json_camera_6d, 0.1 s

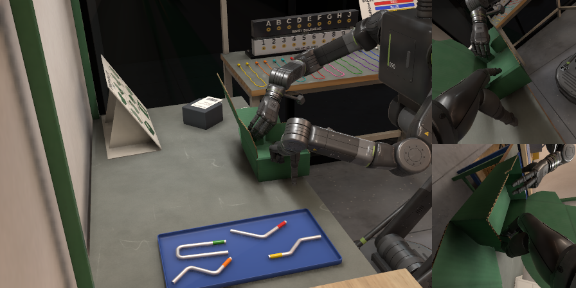R 146 -27 1743, -51 78 36, 3 44 -90, 0, tips 14 38 123, 21 51 126, 4 50 124, -12 48 121, -27 53 109. L 222 81 1523, 5 84 54, 19 52 -83, 96, tips 15 10 124, 29 -126 113, 4 -134 118, -11 -39 57, -22 -38 54. Base. Camera 1646, -6 -90 -44
{"right": {"position": [0.146, -0.027, 1.743], "rotation": [0.860, 0.448, 0.245, 0.029, 0.437, -0.899], "gripper": 0.000, "thumb": [0.014, 0.038, 0.123], "index": [0.021, 0.051, 0.126], "middle": [0.004, 0.050, 0.124], "ring": [-0.012, 0.048, 0.121], "little": [-0.027, 0.053, 0.109]}, "left": {"position": [0.222, 0.081, 1.523], "rotation": [0.981, -0.147, 0.131, 0.189, 0.519, -0.833], "gripper": 0.096, "thumb": [0.015, 0.010, 0.124], "index": [0.029, -0.126, 0.113], "middle": [0.004, -0.134, 0.118], "ring": [-0.011, -0.039, 0.057], "little": [-0.022, -0.038, 0.054]}, "base": [0.000, 0.000, 0.000]}

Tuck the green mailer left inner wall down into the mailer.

{"right": {"position": [0.146, -0.027, 1.743], "rotation": [0.859, 0.449, 0.245, 0.028, 0.436, -0.899], "gripper": 0.001, "thumb": [0.015, 0.068, 0.108], "index": [0.019, 0.034, 0.118], "middle": [0.004, 0.045, 0.121], "ring": [-0.011, 0.044, 0.119], "little": [-0.027, 0.053, 0.109]}, "left": {"position": [0.221, 0.067, 1.519], "rotation": [0.983, -0.136, 0.126, 0.179, 0.519, -0.836], "gripper": 0.096, "thumb": [0.015, 0.010, 0.124], "index": [0.030, -0.131, 0.109], "middle": [0.004, -0.133, 0.117], "ring": [-0.012, -0.039, 0.056], "little": [-0.021, -0.038, 0.054]}, "base": [0.000, 0.000, 0.000]}
